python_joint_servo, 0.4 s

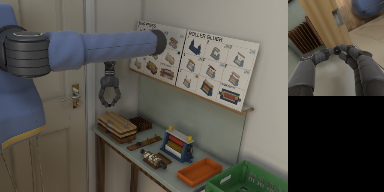R joints 90 11 -101 88 -80 0 30, 762 88 161, 0 -1 -100, -74 68 -1, 16, tips 0 -19 176, 15 19 178, -15 20 178. Torso joints 809. Base. Camera -421 -1088 837, 74 57 -35, 63 -78 5
arm.servo_j([1.570, 0.189, -1.768, 1.542, -1.388, -0.003, 0.526])
arm.gripper.move(0.016)
arm.move_thumb(0.000, -0.019, 0.176)
arm.move_index(0.015, 0.019, 0.178)
arm.move_middle(-0.015, 0.020, 0.178)
torso.move(0.809)
base.move(0.000, 0.000, 0.000)

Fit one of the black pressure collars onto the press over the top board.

arm.servo_j([1.569, 0.146, -1.765, 1.492, -1.384, -0.001, 0.504])
arm.gripper.move(0.001)
arm.move_thumb(0.000, -0.014, 0.174)
arm.move_index(0.015, 0.015, 0.177)
arm.move_middle(-0.015, 0.016, 0.176)
